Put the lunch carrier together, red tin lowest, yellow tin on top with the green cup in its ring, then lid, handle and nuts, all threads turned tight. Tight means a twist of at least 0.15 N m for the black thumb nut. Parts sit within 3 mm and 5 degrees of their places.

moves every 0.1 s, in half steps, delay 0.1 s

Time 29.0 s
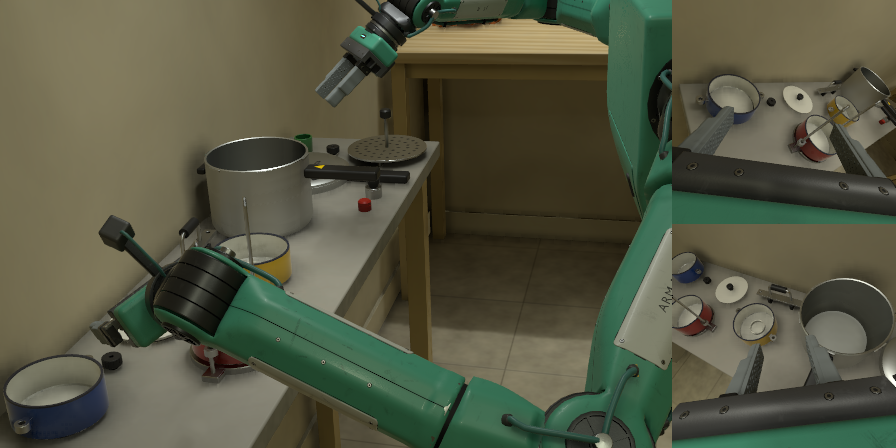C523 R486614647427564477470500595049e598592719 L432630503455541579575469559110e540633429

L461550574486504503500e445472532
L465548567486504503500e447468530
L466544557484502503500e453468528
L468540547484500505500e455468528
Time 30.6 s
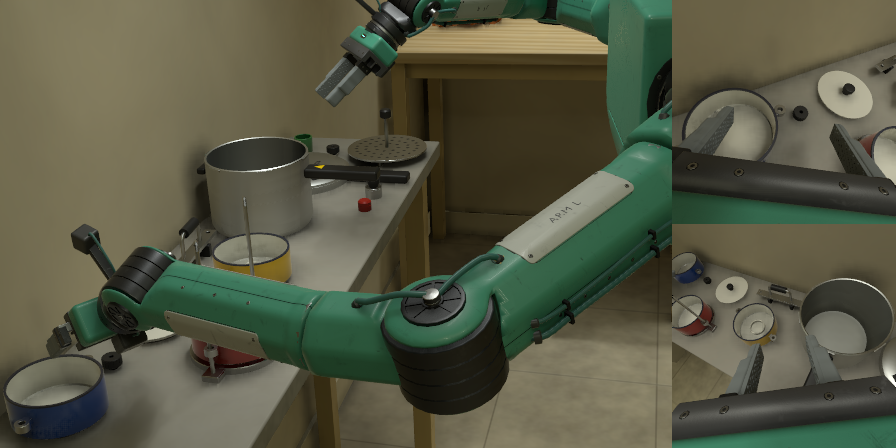C523 R486614647427564477470500595049e598592719 L411653528451560563579500561110e517613443

hold
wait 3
L504496498
hold
hold
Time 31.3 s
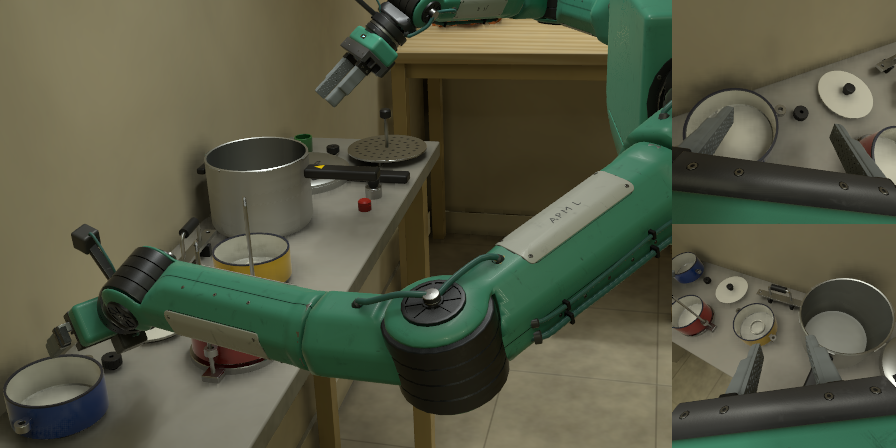C523 R486614647427564477470500595049e598592719 L411653527451560563579500561110e517613443

hold
L494514504500498500460
L486534509500498500460
L483550513498498500460
L486552511500498500460
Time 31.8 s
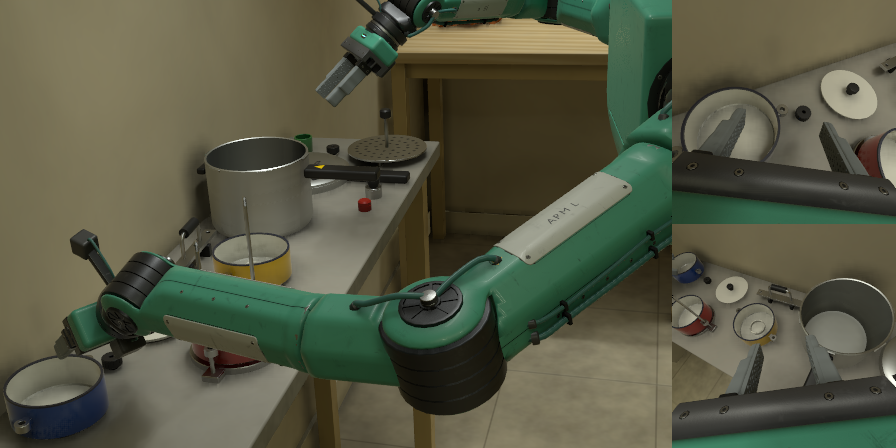C523 R487614647427564477470500595049e598592719 L409658529451560563579500562063e515616447

L490546510500498500475
L496536506
L500520502
hold
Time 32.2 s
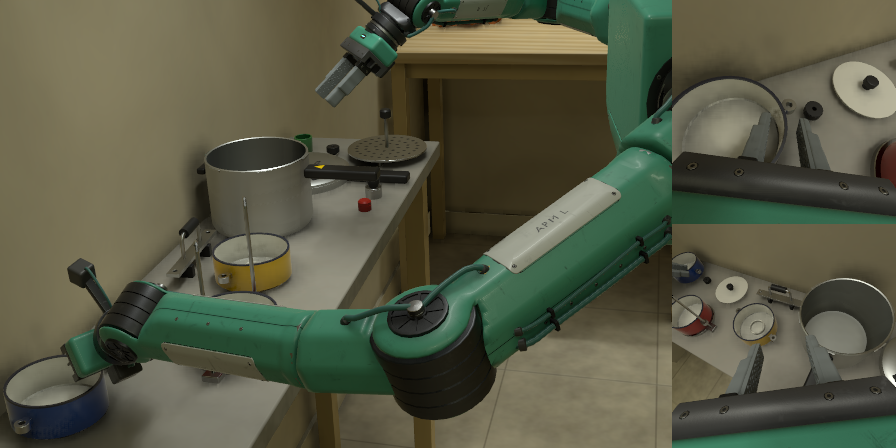C523 R486614647427564477470500595049e598592719 L407667531450561562578500562030e514620451

hold
L502498500500500500470
hold
hold
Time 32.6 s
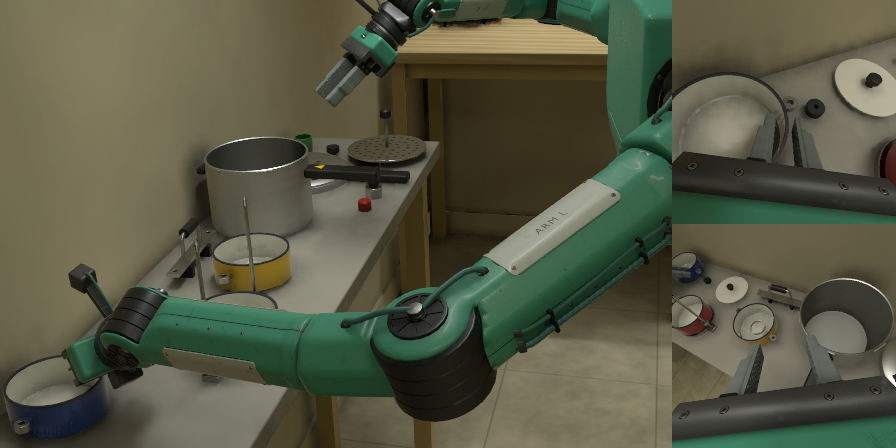C523 R486614647427564477470500595049e598592719 L407668531450560562578500562007e514620451

hold
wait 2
L504474498
L506448500
L516418503
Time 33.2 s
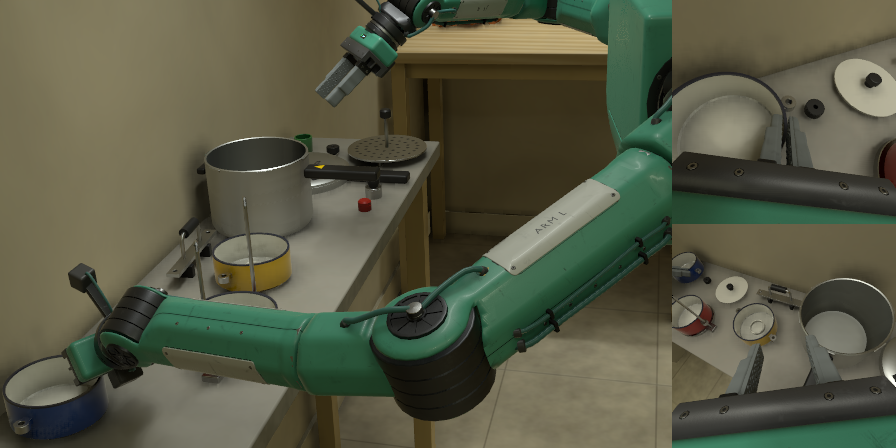C523 R486614647427564477470500595049e598592719 L407667531451561562578500562006e514620450

L530402509500502500500
L536390511
L539390514
L541390514500502502500
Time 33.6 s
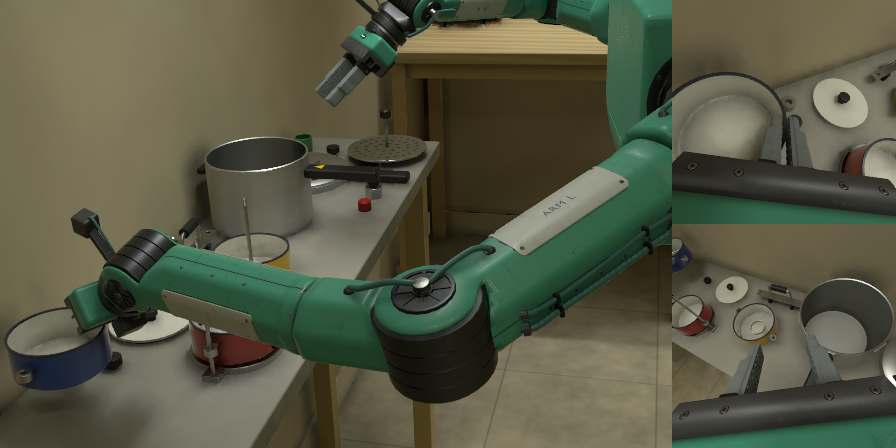C523 R486614647427564477470500595049e598592719 L411648532451561562578500562006e515610444

L541392514
L543394514500504500500
L545394514
L553398520e503450486
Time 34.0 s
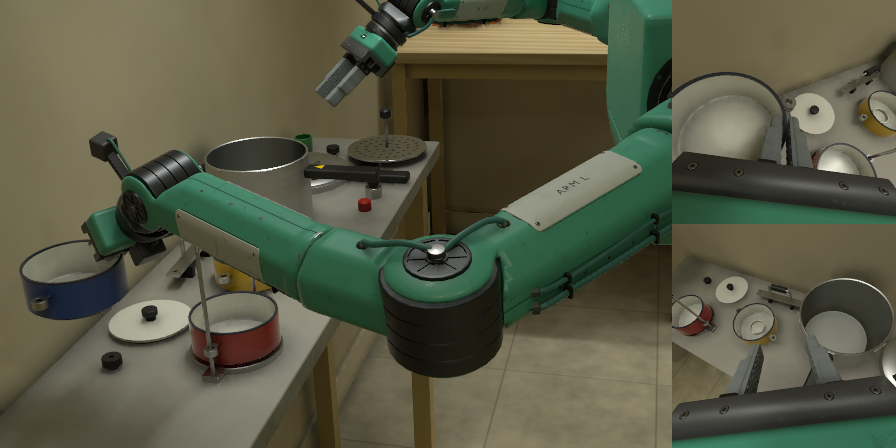C523 R486614647427564477470500595049e598592719 L421623536451561563579500561006e516598438

L563408523
L577420527
L589432530500502500500
L597450534
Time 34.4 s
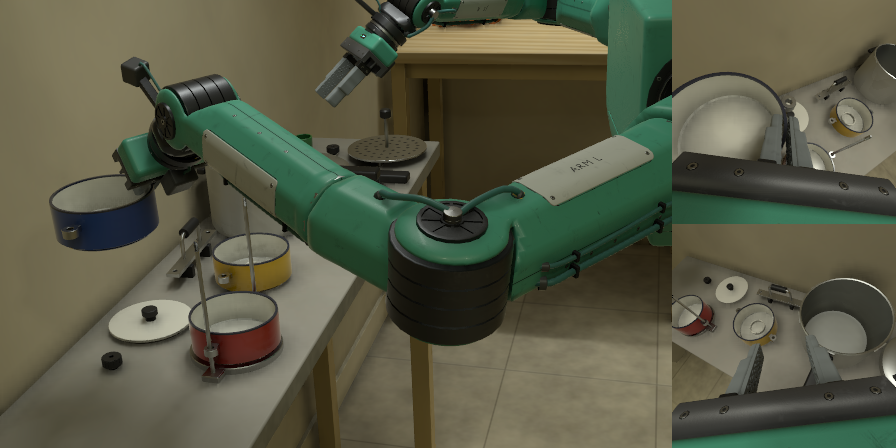C523 R486614647427564477470500595049e598592719 L434605541451560563579500561006e518589434

L603466536500504500500
L607482536
L609492537
L609504539
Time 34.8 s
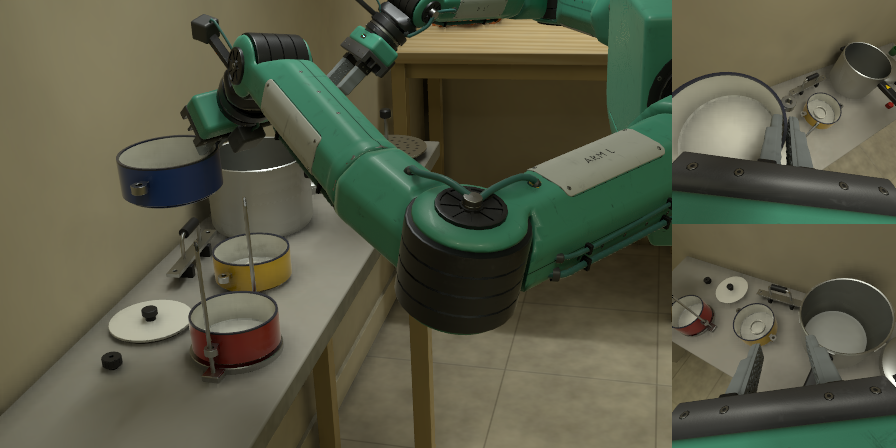C523 R486614647427564477470500595049e598592719 L455599549452560564580500560006e520587432

L607512538498502500500e496496506
L599532536e494504508
L585550530500502500500e496518506
L553574518e500538500
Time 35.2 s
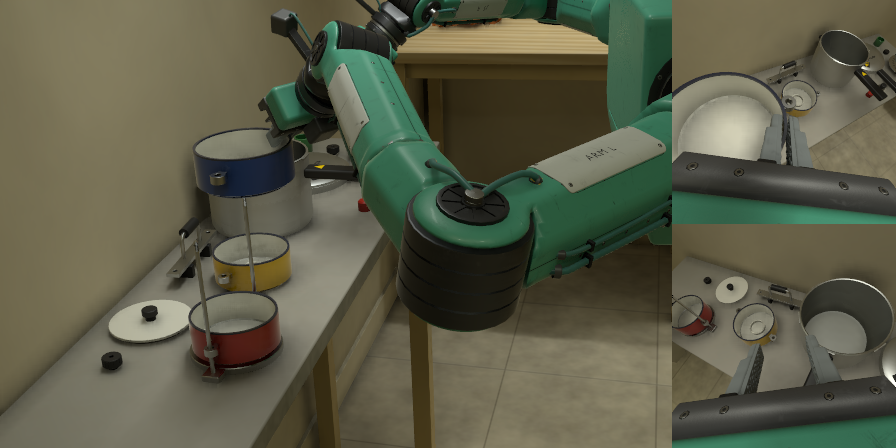C523 R486614647427564477470500595049e598592719 L474602556452561563580500560006e520587432

L522584505500502500500
L504574498
L502550496
L504524498
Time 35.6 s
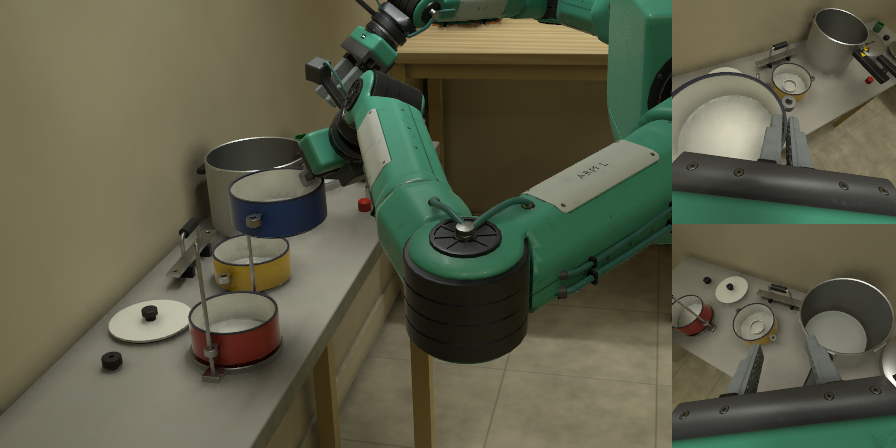C523 R486614647427564477470500595049e598592719 L481618559453561564581500559006e520595432

hold
hold
hold
L500498498
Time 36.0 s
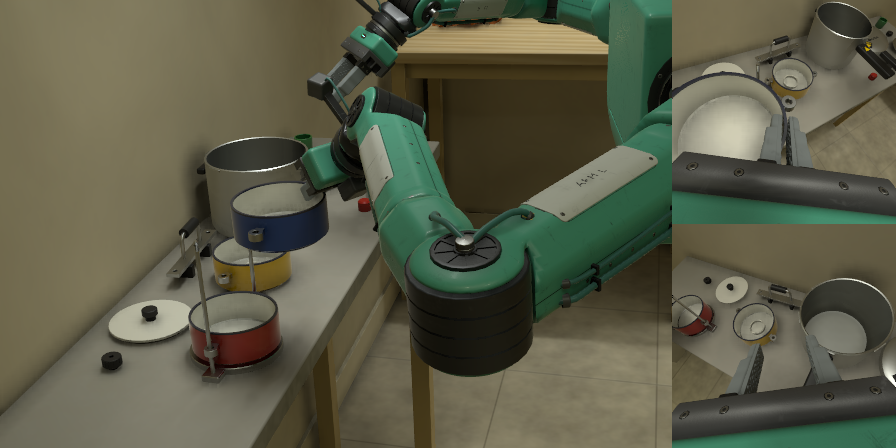C523 R486614647427564477470500595049e598592719 L481621559453561564581500559006e521597432

hold
L500498498
hold
hold
L502498498
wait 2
L488496502
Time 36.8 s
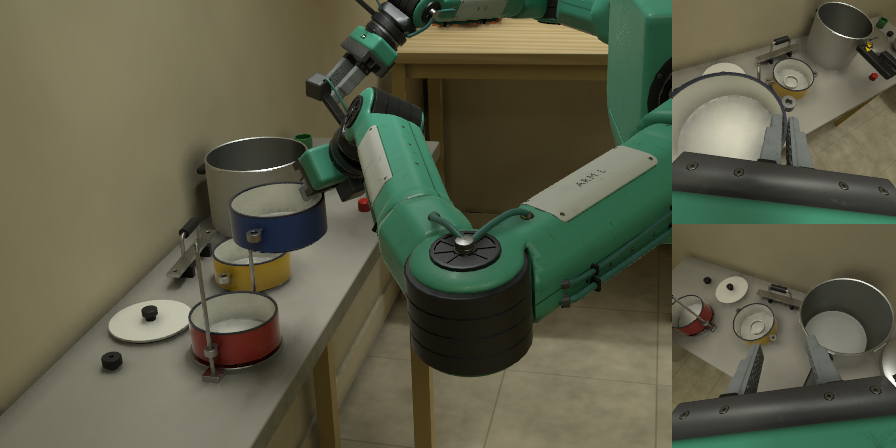C523 R486614647427564477470500595049e598592719 L480621559453561564581500559006e521597432

L472496507
L455496514502500502500
L445494516e481496523
L441494518e479492523
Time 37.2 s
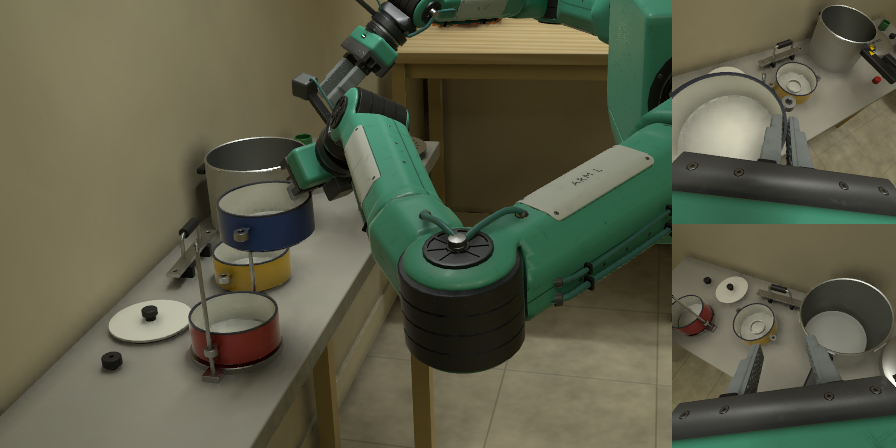C523 R486614647427564477470500595049e598592719 L475621560453561564581500559006e519598434

L443492516e479492525
L455496512502500500500
L468496509
L484502503
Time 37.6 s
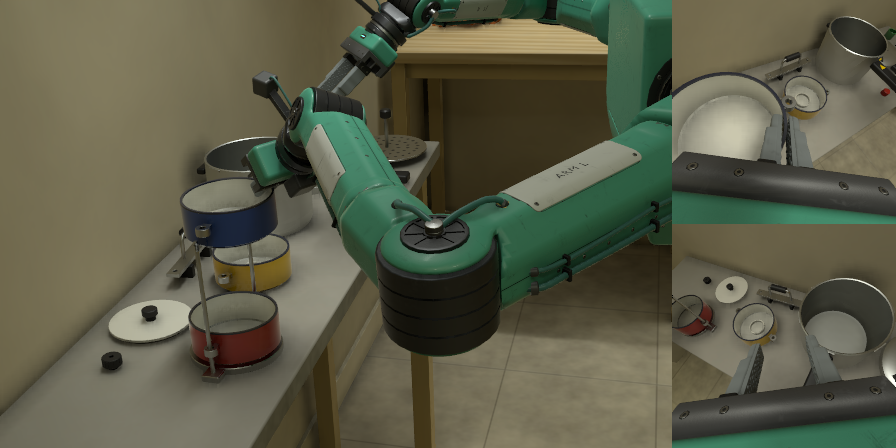C523 R486614647427564477470500595049e598592719 L462621564453560565581499559006e515597440

L496510500
L502520498
L502522498
L502514498
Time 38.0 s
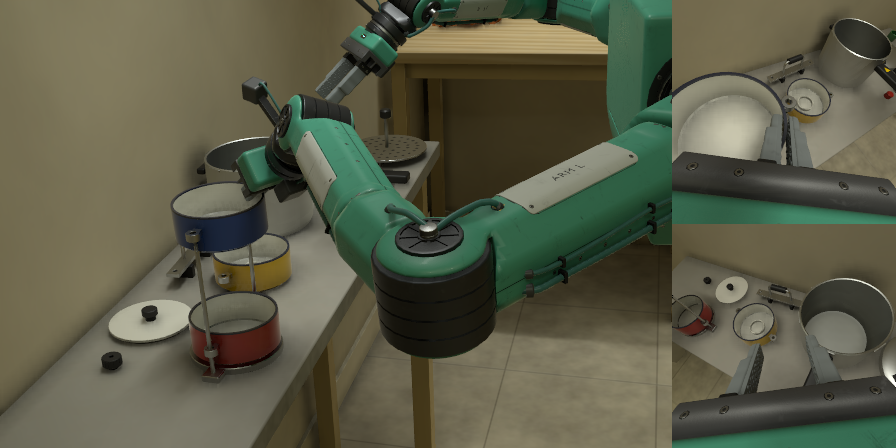C523 R487614647427564477470500595049e598592719 L461623565453560565581499559006e514599441

hold
L500500498502500500500
hold
hold
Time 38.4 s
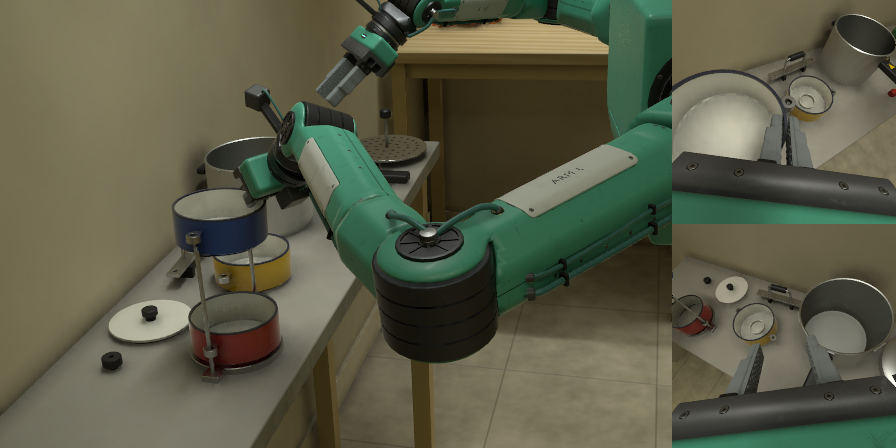C523 R487614647427564477470500595049e598592719 L461625565452560564581500559006e514599441

L502484498
L502470498
L502460498
L502464498
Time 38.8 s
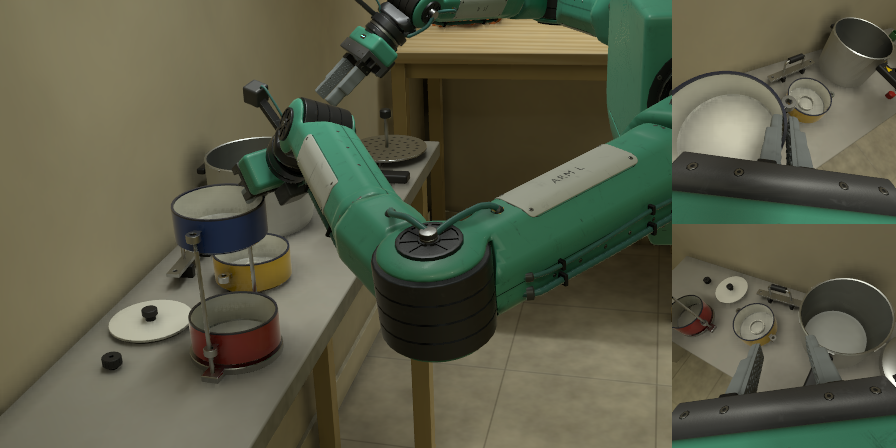C523 R486614647427564477470500595049e598592719 L460621565453559565581499559006e514597440

L502476498e496484504
Le498486500
hold
hold
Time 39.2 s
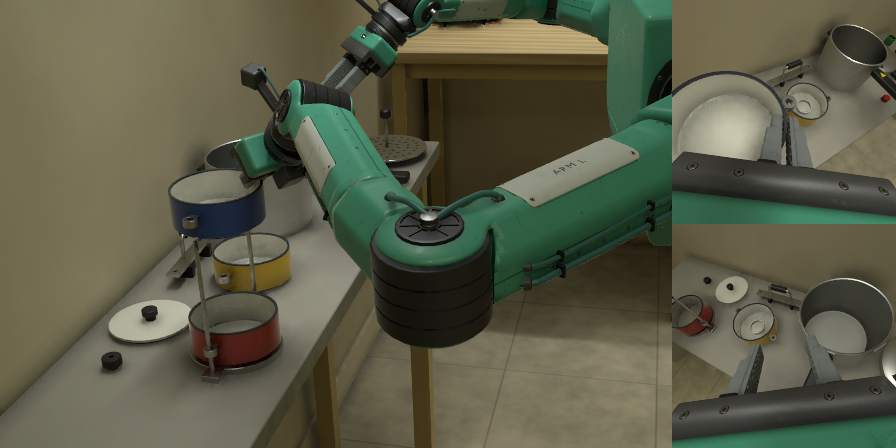C523 R486614647427564477470500595049e598592719 L460618565453559565581499559006e514595440

hold
hold
L504496498500500500500
hold
L504496498
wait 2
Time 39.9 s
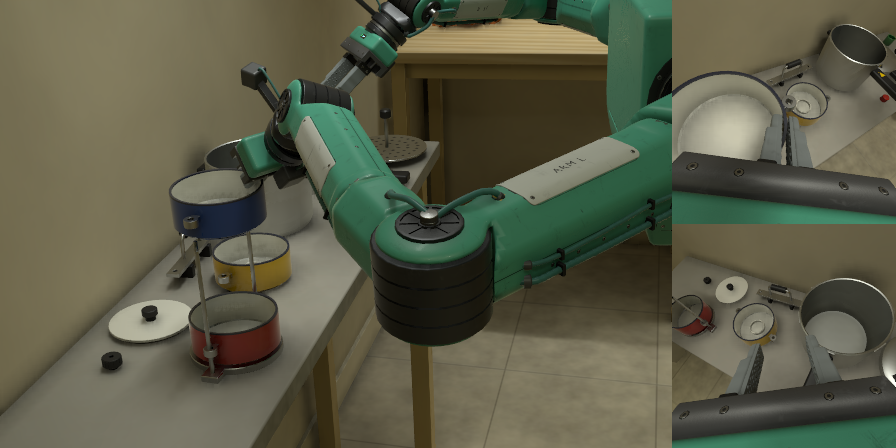C523 R486614647427564477470500595049e598592719 L461618564453560565581499559006e514595440

hold
L514488495
L528480489
L549476480500500500500
L563486473
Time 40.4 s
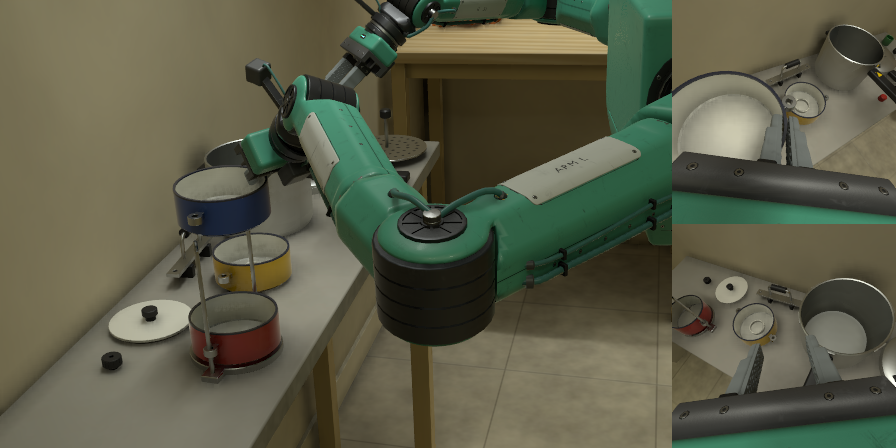C523 R486614647427564477470500595049e598592719 L464615563453559565581499559006e516593438

L565506471498500498500
L561524475
L545530482
L528524489
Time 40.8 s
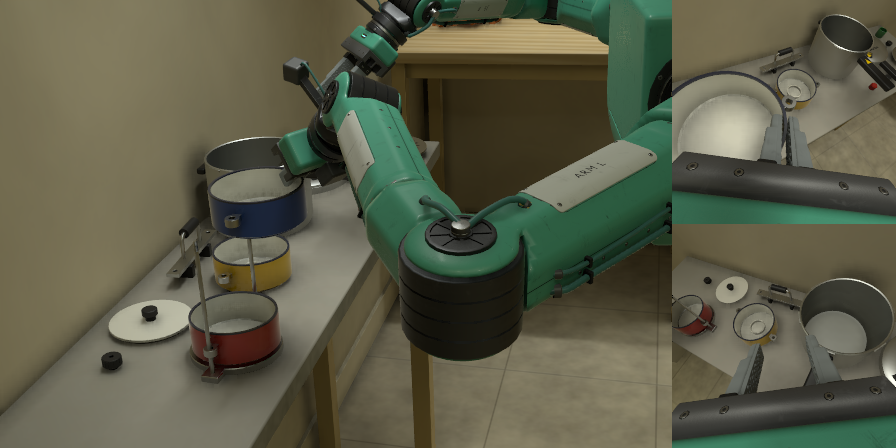C523 R487614647427564477470500595049e598592719 L476616558454560565580498559006e520595433

L516514495
hold
hold
hold
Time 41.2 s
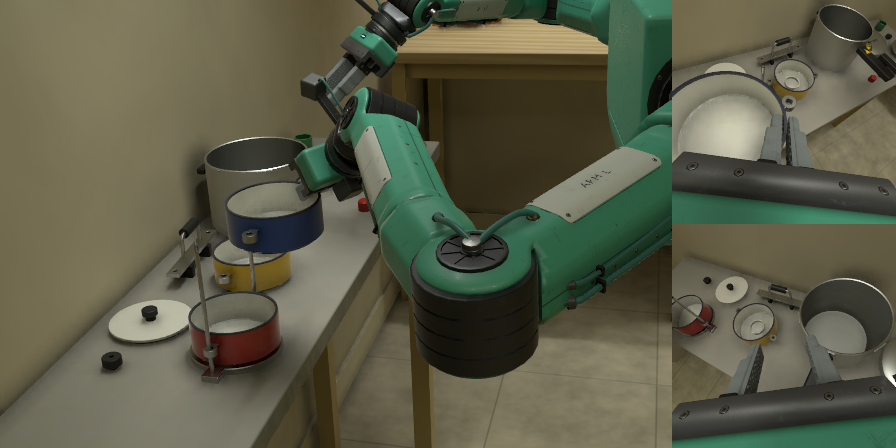C523 R486614647427564477470500595049e598592719 L479620557454561565581498559006e522597431

L480496507e490494510
L457496516e479494525
L437498523e473496533
L431498527e470500537
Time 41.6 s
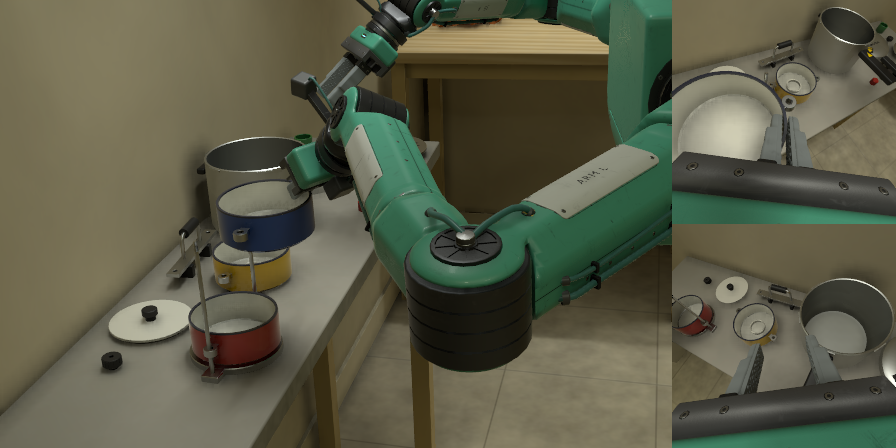C523 R487614647427564477470500595049e598592719 L474620559454561565581498559006e518596435

L437496523e472498537
L451498518e479500529
L474502509
L494510502
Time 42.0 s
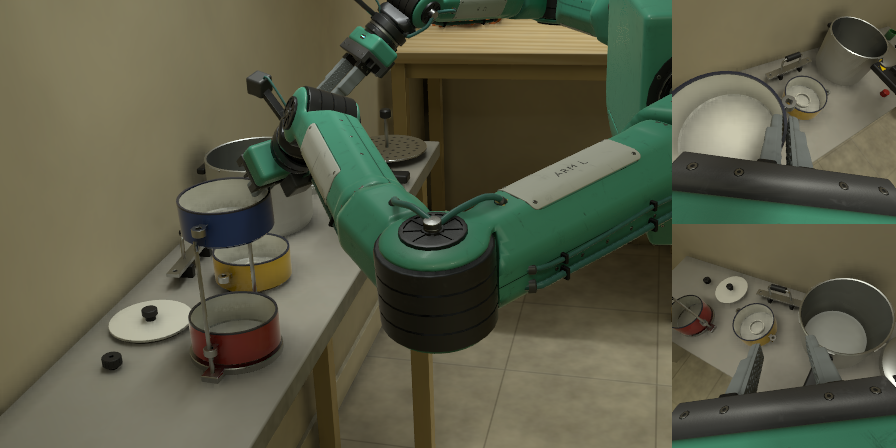C523 R486614647427564477470500595049e598592719 L461621564454561565581498559006e514596441

L504518496
L504522496
L502514498
hold
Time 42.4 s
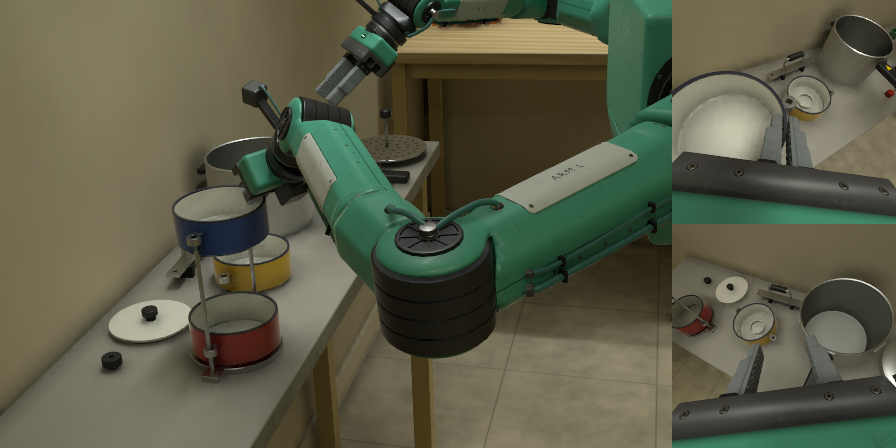C523 R487614647427564477470500595049e598592719 L461625564454561565581498559006e514598440

hold
hold
L504498498
L504502498
L502508498
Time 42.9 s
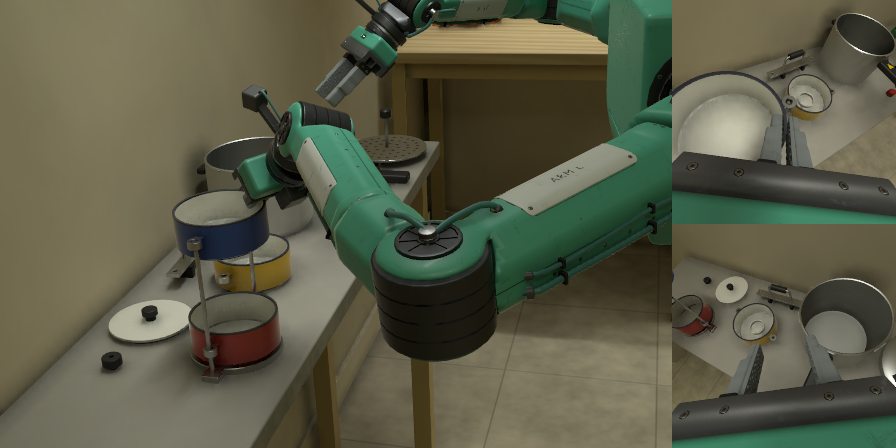C523 R486614647427564477470500595049e598592719 L461625564454561565581498559006e514598441

L502512498
L502508498
hold
hold
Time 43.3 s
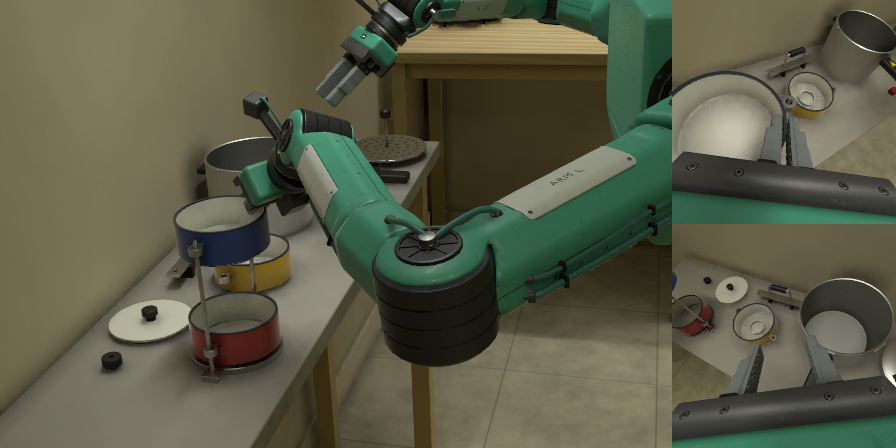C523 R486614647427564477470500595049e598592719 L461627564454561565581498559006e515600440

L502514498
L502532498
L502552498e504526502
L502564498e506532500
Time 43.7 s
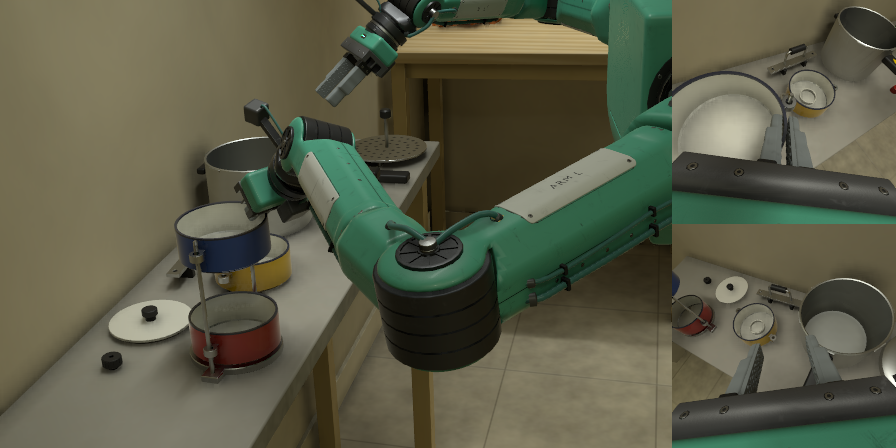C523 R487614647427564477470500595049e598592719 L461631564454561565581498559006e515602441

L502572498e506536504
L502568498e506534504
L502554498
L502538498
